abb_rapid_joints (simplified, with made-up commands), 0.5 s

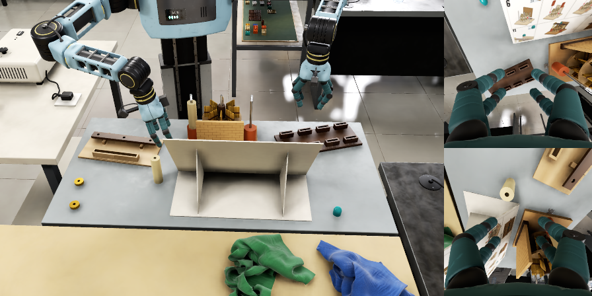R joints 75 48 -84 102 -92 76 53, 473 -140 977, 0 25 -97, -100 0 0, 64, tips 18 -40 131, 19 40 131, -19 40 131, -19 -40 131. L joints 104 54 -105 88 -82 86 -82, 523 301 1061, 0 0 -100, -42 -91 0, 41, tips 19 28 131, 19 -29 131, -19 -29 131, -19 29 131. Torso joints 772. Base. Camera 1461 -152 1754, -74 15 -65, 20 98 -1
T_ROB_R: MoveAbsJ [75.4,48.2,-84.1,102.1,-91.9,75.8,52.6], v10, fine, tool0;
T_ROB_R: g_MoveTo 63.6;
T_ROB_R: Set_thumb [18.1,-40.3,131.4];
T_ROB_R: Set_index [18.6,39.5,131.4];
T_ROB_R: Set_middle [-18.6,39.8,130.8];
T_ROB_R: Set_ring [-18.6,-39.6,130.8];
T_ROB_L: MoveAbsJ [104.0,54.3,-105.2,88.3,-81.7,86.3,-82.4], v10, fine, tool0;
T_ROB_L: g_MoveTo 40.7;
T_ROB_L: Set_thumb [19.0,28.4,130.9];
T_ROB_L: Set_index [18.6,-28.5,130.9];
T_ROB_L: Set_middle [-18.6,-28.7,130.8];
T_ROB_L: Set_ring [-18.6,28.8,130.8];
Set_torso [772.4];
Set_base [0.0,0.0,0.0];

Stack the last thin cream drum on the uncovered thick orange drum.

T_ROB_R: MoveAbsJ [68.3,51.3,-83.8,97.2,-94.0,63.8,57.3], v150, fine, tool0;
T_ROB_R: g_MoveTo 63.9;
T_ROB_R: Set_thumb [18.1,-40.4,131.4];
T_ROB_R: Set_index [18.6,39.8,131.4];
T_ROB_R: Set_middle [-18.6,39.6,130.9];
T_ROB_R: Set_ring [-18.6,-39.5,130.9];
T_ROB_L: MoveAbsJ [104.0,54.2,-105.2,88.2,-81.7,86.3,-82.4], v10, fine, tool0;
T_ROB_L: g_MoveTo 41.7;
T_ROB_L: Set_thumb [19.0,28.6,131.0];
T_ROB_L: Set_index [18.6,-29.5,131.0];
T_ROB_L: Set_middle [-18.6,-29.1,130.8];
T_ROB_L: Set_ring [-18.6,29.2,130.7];
Set_base [0.0,0.1,0.0];
